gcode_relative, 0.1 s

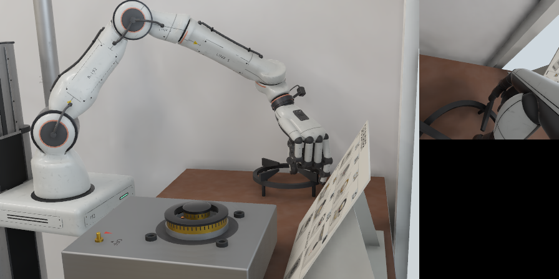R 686 268 65, -3 2 -100, 85 -53 -4, 55, tips 22 14 177, 21 119 178, 9 62 105, -14 57 94, -31 55 84. Base. Camera 950 -1118 514, -36 90 -24, 93 36 -4

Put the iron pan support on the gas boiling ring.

G91 G1 X0.0 Y0.0 Z0.0 A0.0 B0.0 C0.0 S53.1
M100 (thumb) 0.0 4.1 0.0
M100 (index) 0.0 -2.6 0.0
